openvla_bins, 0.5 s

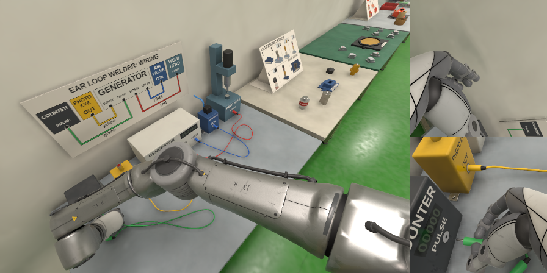R -375 304 676, -62 33 71, 68 -21 70, 0, tips 18 40 122, 21 61 123, 7 49 68, -11 46 60. L -498 254 124, 13 -61 78, 86 -32 -39, 104, tips 9 10 133, 25 -112 135, 6 -113 135, -11 -113 131. Base. Camera 704, -7 -70 -71

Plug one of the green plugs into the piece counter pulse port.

123 124 133 126 134 130 0 128 128 128 128 128 128 128 128 128 128 128 128 128 128 128 128 128 128 255 128 128 128 128 128 128 128 128 128 128 128 128 128 128 128
